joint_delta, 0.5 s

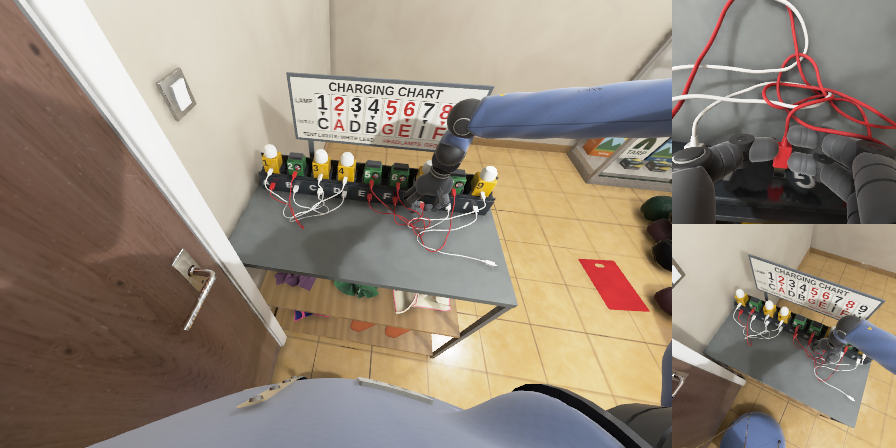R joints 99 47 -118 108 -65 -5 62, 738 -288 37, 9 2 -100, 4 100 3, 8, tips 0 -17 157, 15 12 159, -15 15 159. Torso joints 701. Base. Camera 132 -4 710, 62 2 -79, 3 -100 0

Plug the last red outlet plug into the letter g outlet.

R495506501502517473482492t500513493i500489494m500488494 B500500500
